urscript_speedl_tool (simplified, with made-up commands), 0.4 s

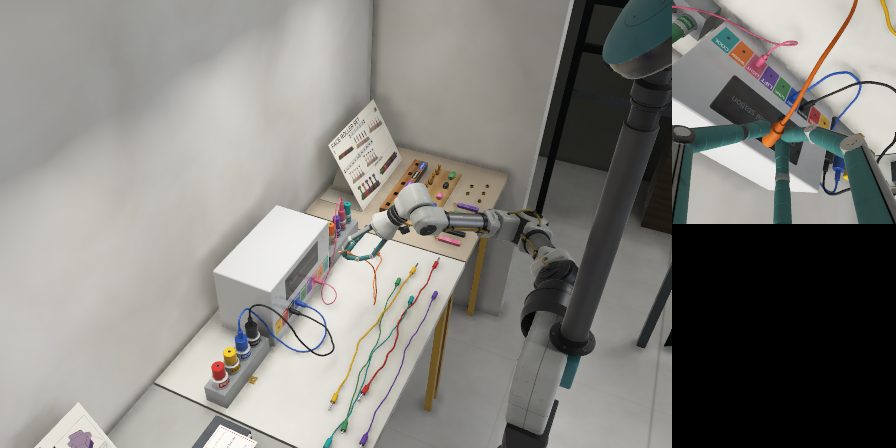R 33 1226 1413, -63 77 10, -17 -1 -99, 6, tips 0 -21 197, 2 1 200, -5 0 201. Base. Camera 2341, 0 62 79, 100 0 0

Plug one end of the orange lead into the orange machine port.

speedl(in_tool([0.124, -0.054, 0.120, 0.17, 0.18, 0.24]), a=5)
rq_move(210)
set_thumb([0.000, 0.000, 0.000])
set_index([0.000, 0.000, 0.000])
set_middle([0.000, 0.000, 0.000])
set_base([0.000, 0.000, 0.000])
